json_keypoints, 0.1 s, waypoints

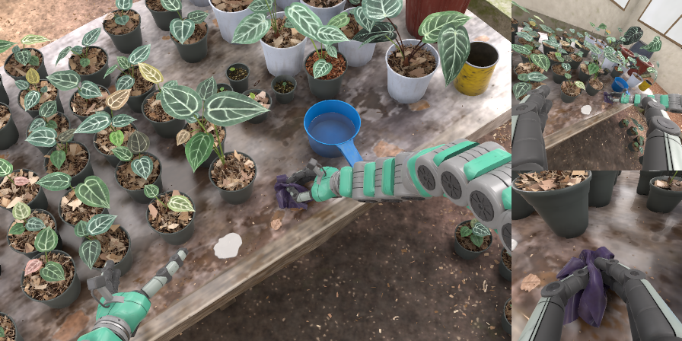R 837 108 24, 59 53 -61, 67 -74 0, 0, tips 0 -9 146, 12 4 148, -12 9 148. L 601 488 370, 79 -48 -39, -33 -86 39, 126, tips 0 75 145, 12 -74 147, -12 -74 147. Camera 89 400 1355, 52 -14 -84, -36 -93 -7
{"right": {"points": [766.4, 44.4, 96.9, 830.4, 115.5, 23.8, 843.8, 100.7, 23.8], "thumb": [0.0, -9.1, 146.4], "index": [11.5, 4.3, 147.9], "middle": [-11.5, 8.9, 147.7]}, "left": {"points": [506.3, 545.9, 416.2, 576.7, 425.6, 398.6, 625.0, 550.9, 341.2], "thumb": [0.0, 75.2, 145.4], "index": [11.5, -74.1, 146.5], "middle": [-11.5, -74.1, 146.5]}}

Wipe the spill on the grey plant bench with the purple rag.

{"right": {"points": [765.9, 44.6, 101.7, 829.2, 116.6, 28.8, 843.3, 101.1, 28.8], "thumb": [0.0, -6.7, 145.4], "index": [11.5, 1.3, 146.8], "middle": [-11.5, 0.9, 146.7]}, "left": {"points": [506.3, 545.8, 416.1, 576.7, 425.5, 398.5, 625.0, 550.9, 341.1]}}
